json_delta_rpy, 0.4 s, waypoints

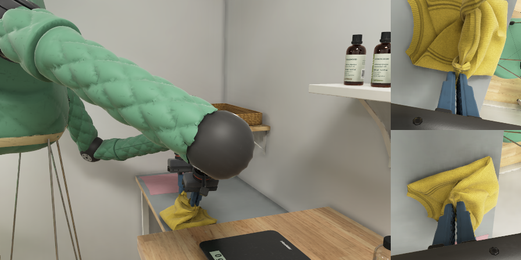R 570 -53 891, -6 42 -90, -100 0 7, 5. L 564 70 891, -7 -14 -99, -100 0 7, 4. Base. Camera 208 -1131 1360, 32 93 -18, 95 -32 0

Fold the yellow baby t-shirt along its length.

{"right": {"position": {"x": 22.0, "y": 1.9, "z": -23.4}, "rotation": {"roll": -0.1, "pitch": 2.0, "yaw": -0.1}, "grip": 0.00}, "left": {"position": {"x": 21.4, "y": 1.3, "z": -24.0}, "rotation": {"roll": -0.1, "pitch": 2.6, "yaw": 0.0}, "grip": 0.00}, "base": {"forward": 0.0, "left": -0.1, "turn_left": 0.0}}
